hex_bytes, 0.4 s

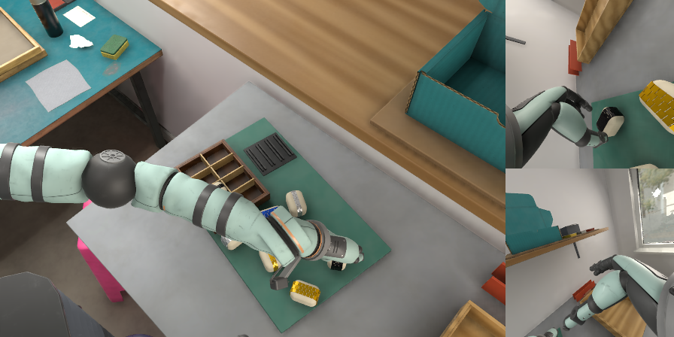R 8 464 89, 38 45 81, 92 -12 -37, 81, tips 13 -10 103, 18 89 104, 3 90 105. L 115 800 346, 8 90 42, -98 0 19, 29, tips 13 -10 105, 13 -68 106, 5 -37 62. Base. Camera 863, -5 83 56, 100 6 0

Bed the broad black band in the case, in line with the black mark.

8027FD8028008008000008008008008008008008008008008048018287FC7D9801A24800800800800800800800800800800800800
